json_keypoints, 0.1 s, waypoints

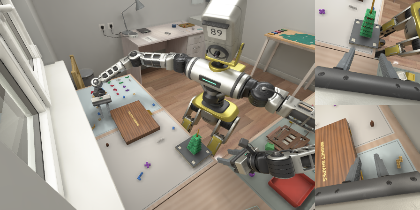R 490 -430 75, 28 66 -70, 92 -38 0, 33. L 306 233 156, -14 -69 -71, -98 20 0, 60. Base. Camera 763 273 759, -54 -52 -66, -69 72 0
{"right": {"points": [457.4, -508.7, 159.2, 466.2, -419.9, 74.7, 514.7, -440.1, 74.9]}, "left": {"points": [322.9, 316.1, 241.7, 267.1, 241.2, 156.4, 345.5, 225.4, 156.5]}, "base": [0.0, 0.0, 0.000]}

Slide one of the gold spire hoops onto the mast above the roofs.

{"right": {"points": [458.5, -531.1, 151.7, 474.5, -444.1, 66.5, 521.0, -468.4, 66.5]}, "left": {"points": [322.1, 316.2, 241.5, 267.1, 240.1, 156.7, 345.6, 225.1, 156.8]}, "base": [-0.4, 0.0, 0.001]}
